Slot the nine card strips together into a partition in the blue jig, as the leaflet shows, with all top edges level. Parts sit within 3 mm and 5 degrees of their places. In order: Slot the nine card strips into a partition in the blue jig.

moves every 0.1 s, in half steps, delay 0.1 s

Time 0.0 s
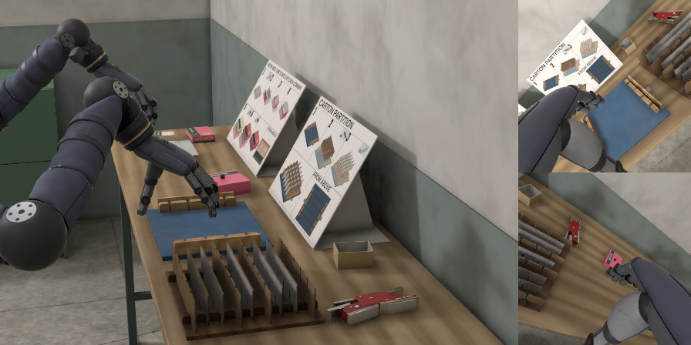C518 R463630593500600500600500506096t515488623i521606624m504606625r487607622l472604602e421612518 L423626722500600500400500494096t515512623i521394624m504394625r487393622l472396602e340627739

hold
B505500500
B518500500
B533500501
B544500501
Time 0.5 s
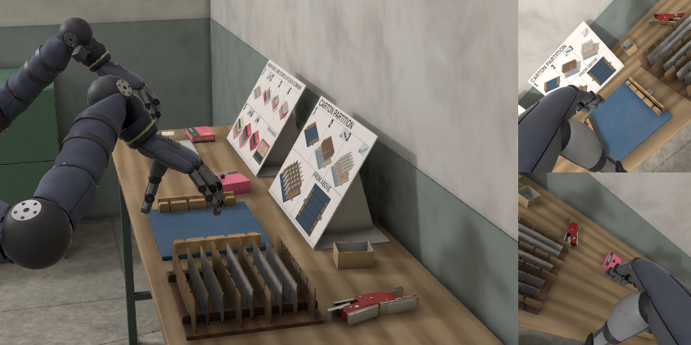C518 R469629593501600500600499506096t515488623i521606624m504606625r487607622l472604602e429612518 L429625722501600500400501493096t515512623i521394624m504394625r487393622l472396602e347628740

B546500501
B540500500
B527500500
hold
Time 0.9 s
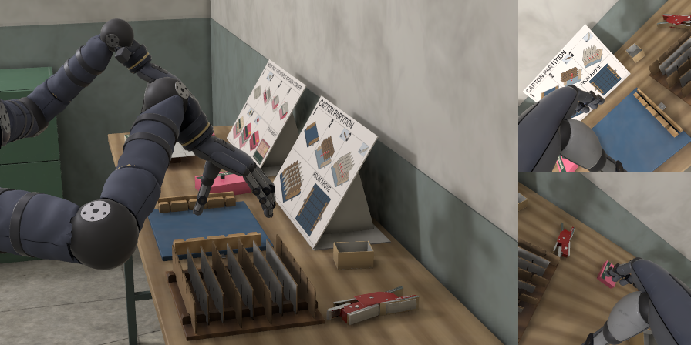C518 R488631595499600500600501506096t515488623i521606624m504606625r487607622l472604602e444612519 L448626723499600500400499493096t515512623i521394624m504394625r487393622l472396602e362627741

hold
hold
hold
hold
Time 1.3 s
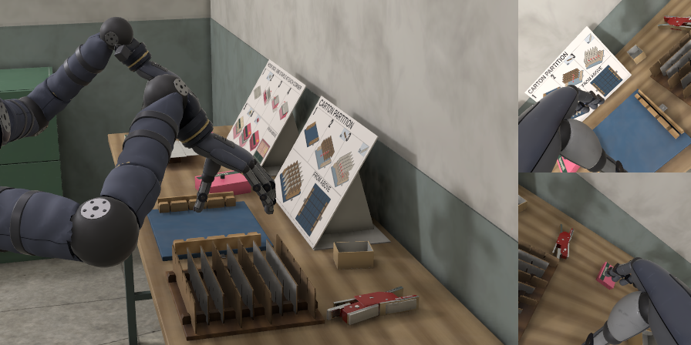C518 R487630595500600500600500507096t515488623i521606624m504606625r487607622l472604602e446612519 L447625723500600500400500493096t515512623i521394624m504394625r487393622l472396602e364627741

hold
hold
hold
hold
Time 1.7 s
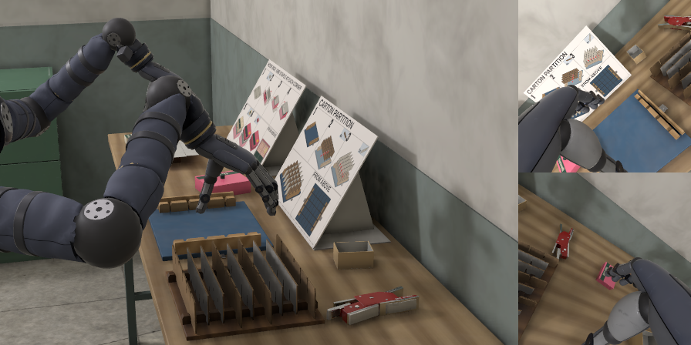C518 R488630595500600500600500506096t515488623i521606624m504606625r487607622l472604602e446612519 L447625723500600500400500493096t515512623i521394624m504394625r487393622l472396602e364627741

hold
hold
R500498500
R498492499e500492500 L498500499e501502498
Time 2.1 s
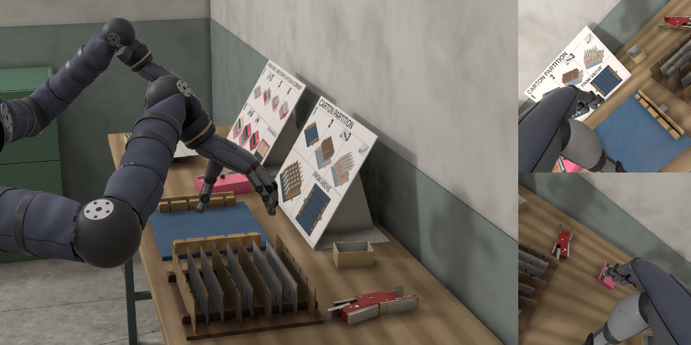C518 R488630595500600500600500506096t515488623i521606624m504606625r487607622l472604602e446612519 L448626723500600500400500493096t515512623i521394624m504394625r487393622l472396602e364627741

R498486499e500488500 Le500502496
R500484500e500484500
R500482500e500480500 Le500504493
R500478500e500476500 L500502500e500504493
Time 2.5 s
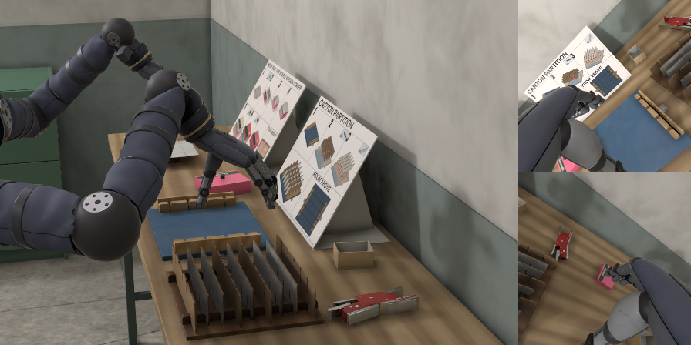C518 R488627595500600500600500507096t515488623i521606624m504606625r487607622l472604602e446609519 L447626723500600500400500493096t515512623i521394624m504394625r487393622l472396602e364628740

R500472500e500472500 Le498500492
R500470500e500470500 Le496500491
R500464500e500466500 Le495498488
R498464499e500464500 Le494496487
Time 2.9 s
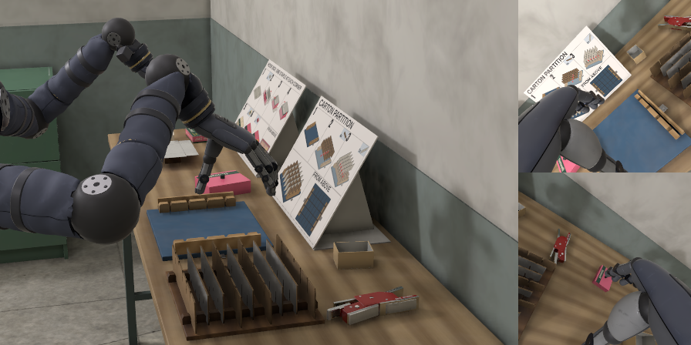C518 R488619595500600500600500506096t515488623i521606624m504606625r487607622l472604602e446601519 L447626723500600500400500493096t515512623i521394624m504394625r487393622l472396602e364628737

R498462499e500462500 Le491494488
R500460500e500460500 Le491494488
R500458500e500458500 Le491492488
R500456500e500460500 Le489490487
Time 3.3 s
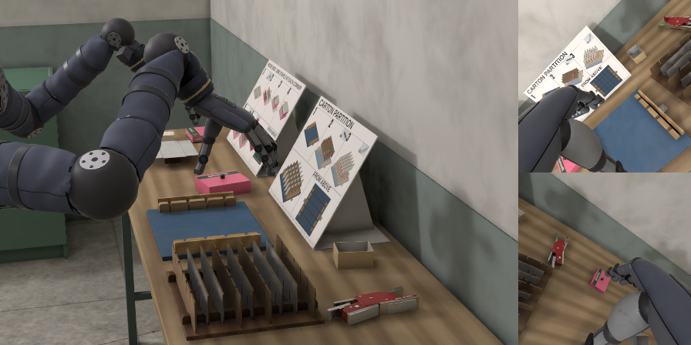C518 R488612595500600500600500506096t515488623i521606624m504606625r487607622l472604602e446594519 L447626723500600500400500493096t515512623i521394624m504394625r487393622l472396602e362627735

R500456500e500460500 Le487488486
R500456500e500458500 Le487486486
R500456500e500458500 Le487486486
R500460500e500460500 Le487486486
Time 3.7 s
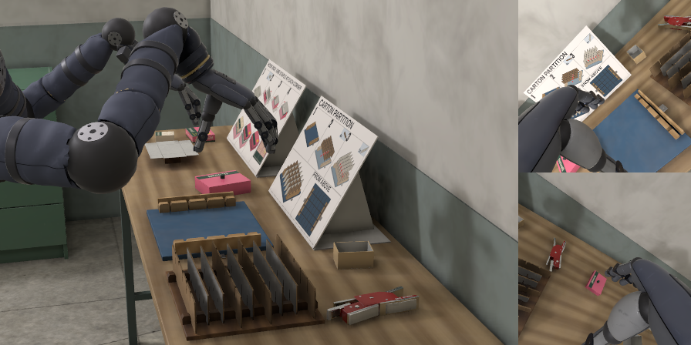C518 R488602595500600500600500507096t515488623i521606624m504606625r487607622l472604602e446585520 L447626723500600500400500493096t515512623i521394624m504394625r487393622l472396602e360624732

R500464500e500464500 Le487484486
R500464500e500464500 Le487484486
R498464499e500462500 Le487482486
R498466499e499464497 Le487482486
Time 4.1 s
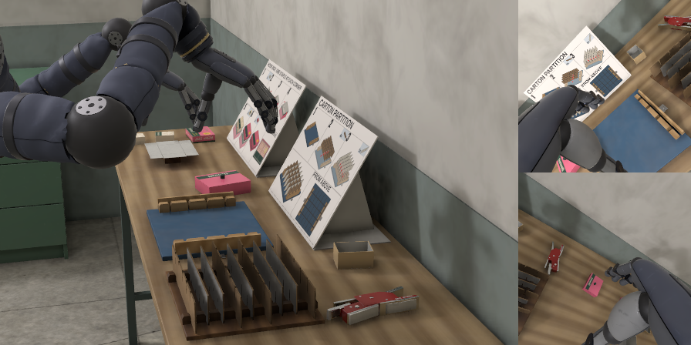C518 R488593595500600500600500506096t515488623i521606624m504606625r487607622l472604602e446576520 L447626723500600500400500493096t515512623i521394624m504394625r487393622l472396602e357620729

R501468498e499466497 Le487480486
R500472500e498468499 Le487480486
R500476500e500474500 L500498500e491484488
R500480500e500480500 Le493488492
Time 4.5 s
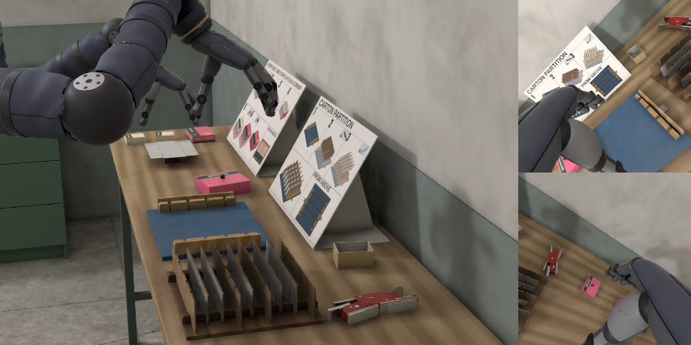C518 R488586595500600500600500506096t515488623i521606624m504606625r487607622l472604602e446567519 L447626723500600500400500493096t515512623i521394624m504394625r487393622l472396602e354615725

R500484500e500484500
R500488500
R500492500e500494500 Le498496499
R500494500
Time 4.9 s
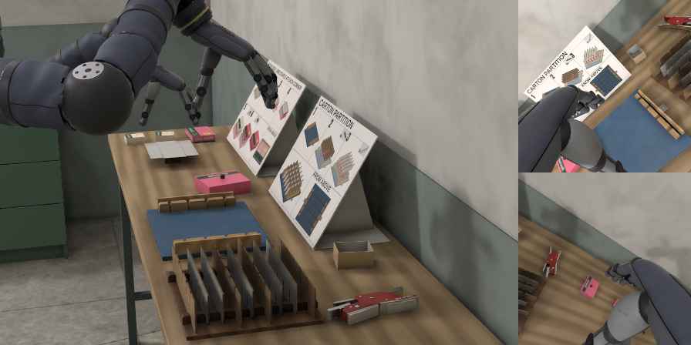C518 R488583595500600500600500506096t515488623i521606624m504606625r487607622l472604602e446565519 L447626723500600500400500493096t515512623i521394624m504394625r487393622l472396602e353614725

hold
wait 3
Li501500500r500511501l500502501
Li502500500m501500500r500542494l502524507
Li502500500m502500500r502563467l506554496
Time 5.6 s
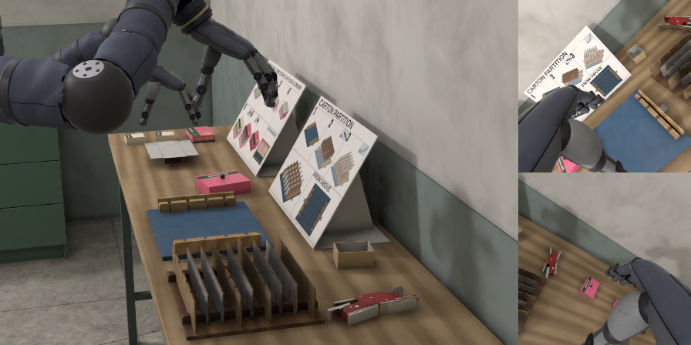C518 R488583595500600500600500506096t515488623i521606624m504606625r487607622l472604602e446565519 L447626723500600500400500493096t515512623i521394624m504394625r487396622l472396603e353614725

Lr503551448l507561468
Ll505539455
Ll501511465
Ll500499484
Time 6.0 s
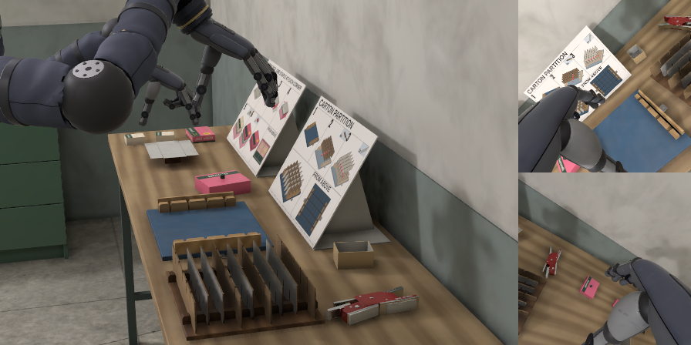C518 R488583595500600500600500506096t515488623i521606624m504606625r487607622l472604602e446565519 L447626723500600500400500493096t515512623i523394624m506394625r490460572l479462570e353614725

Lt500499500i501502501m500501500r500499495l500499494
L501502494t500491501i501512501m500509500l501500497
L503506483t500489501i500514501m500512500
L505514468501498498500t500485501i500512500m500512500r500500499
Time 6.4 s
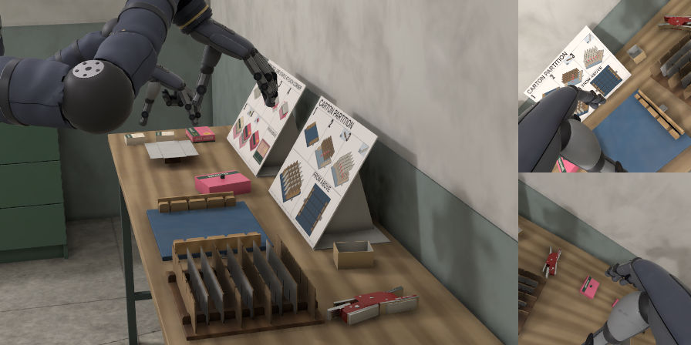C518 R488583595500600500600500507096t515488623i521606624m504606625r487607622l472604602e446565519 L448626723500600500400500493096t515510624i524399626m506396625r490460567l479461561e353614725

L506524453500496496500t500487500i500510499m500512500
L509530441500496496500t500487500i500511500m500512500
L509532436t500486500i500512500m500512500
L509532436500496496500t500487500i500513500m500512500
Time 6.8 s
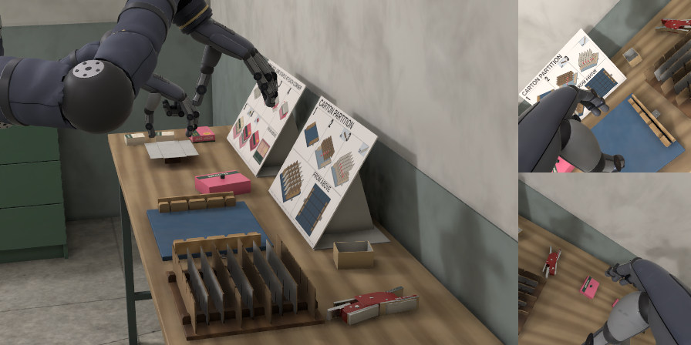C518 R488583595500600500600500506096t515488623i521606624m504606625r487607622l472604602e446565519 L449631713502600500400502491063t515492624i524415625m506413625r490460566l479461560e353618721

L509532436500496496500t500490500i500512500m500512500
L510532434500496496500t500491500i500512500m500512500
L509532436t500491500i500512500m500512500
L509532436500498496500t500490500i500505500m500512500
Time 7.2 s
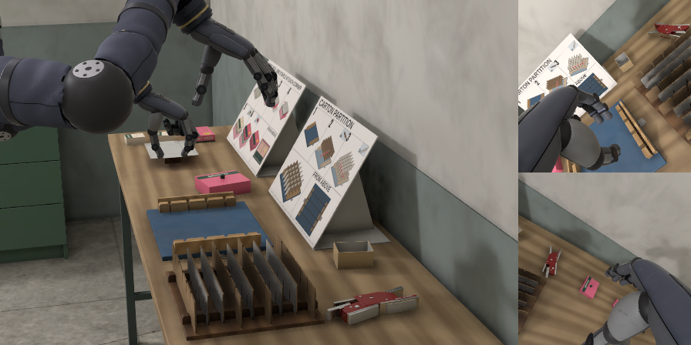C518 R488583595500600500600500506096t515488623i521606624m504606625r487607622l472604602e446565519 L451638699505600501401505488035t515479624i524431625m506428625r490460566l479461560e354624716

L511532437500496496500t500491500i500505500m500505500
L509532436500496496500t500496500i500503500m500504500
L510532434500496496500i500501500m500501500
L510534434t500494498i499504499m500505498r500500499l500500499
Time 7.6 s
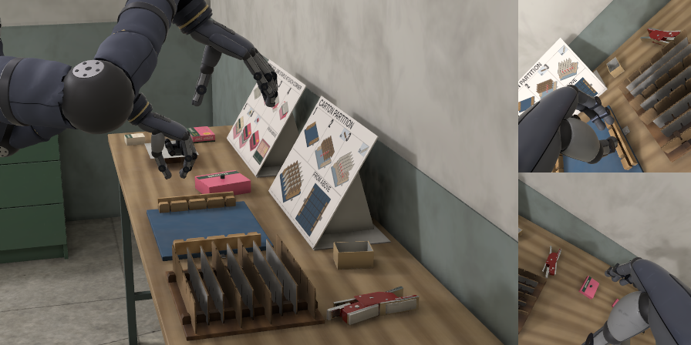C518 R488583595500600500600500506096t515488623i521606624m504606625r487607622l472604602e446565519 L454645685508600501401508486015t515468625i524438626m506438626r490460566l479461560e356631707

L509534436501496498500t500499500i500501500m500501500
L509532436500496496500t500494498i500504499m500503499
L509532436500496496500t501491497i499505498m500504498r500500497l500500498
L509534436500496496500t500501500i500499500m500499500r500500501l500500501
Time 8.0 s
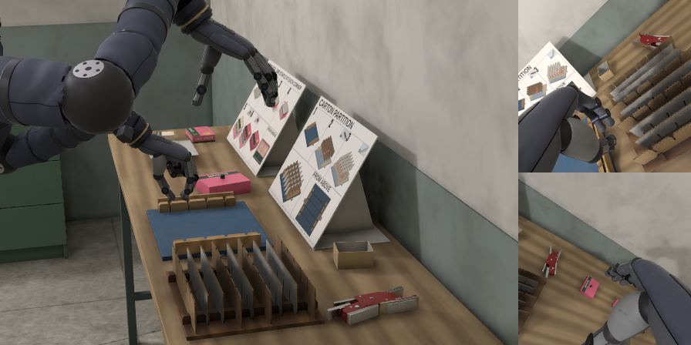C518 R488583595500600500600500506096t515488623i521606624m504606625r487607622l472604602e446565519 L456653670510599502402511483010t515466624i524441625m506441625r490460566l479461559e359637696

L511532437500498496500t500505502r500500501l500500501
L509532436500498496500
L509532436500496496500
L509534436502496497500
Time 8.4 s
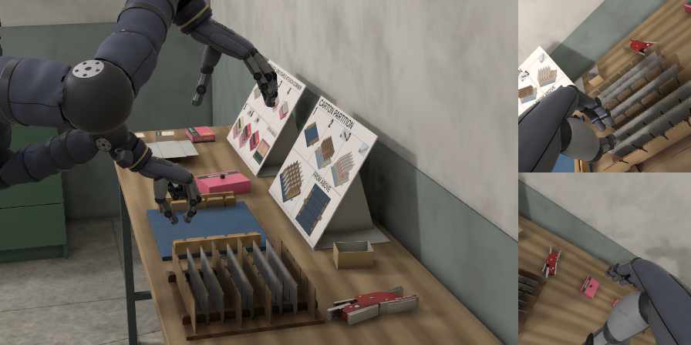C518 R488583595500600500600500506096t515488623i521606624m504606625r487607622l472604602e446565519 L458660656514599503403514481011t515466624i524440625m506440625r490460566l479461560e360642685

L509532436500496496500e508508454
L509532441e515502478
L507534451499498497500e521500496
L505532468e520498509
